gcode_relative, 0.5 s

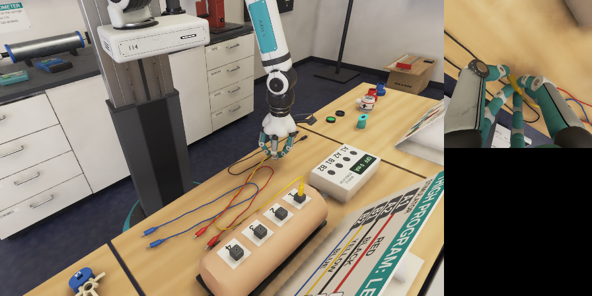R 486 259 48, 0 2 -100, 0 -100 -2, 36, tips 0 -35 147, 10 -2 147, 12 16 147, -14 18 148, -15 -3 149. Base. Camera 1012 -244 581, -71 40 -58, 52 85 -6

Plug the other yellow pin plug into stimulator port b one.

G91 G1 X0.1 Y-0.1 Z8.9 A0.0 B0.0 C0.0 S36.6
